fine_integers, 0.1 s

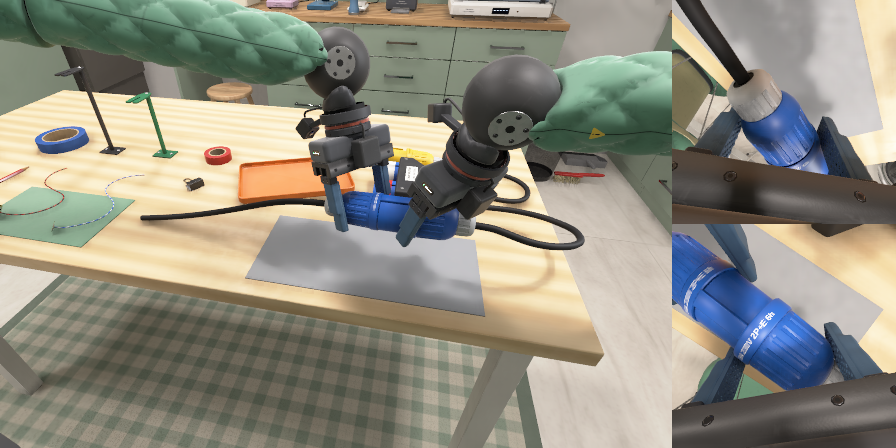R 577 64 897, 19 28 -94, 81 -58 0, 79. L 574 160 896, -19 -28 -94, 83 -55 0, 71. Camera 140 33 1221, 74 29 -61, 36 -93 0
57713,6378,89691,-26229,-13466,-4530,7855,57435,15967,89587,25946,13888,-4532,7147

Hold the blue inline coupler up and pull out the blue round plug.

58001,6357,89647,-26246,-13415,-4566,4104,57502,15961,89479,26005,13819,-4598,3969
